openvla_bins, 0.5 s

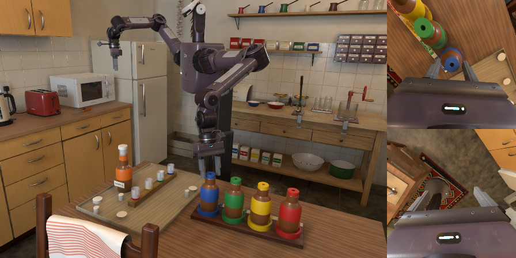R -498 -391 1739, -2 96 29, -33 -29 90, 110. L 65 169 1035, 8 99 6, -90 10 -42, 54. Base. Camera 646, 3 -96 -29

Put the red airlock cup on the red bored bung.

128 128 128 128 128 128 255 120 109 124 128 129 128 126 128 128 128
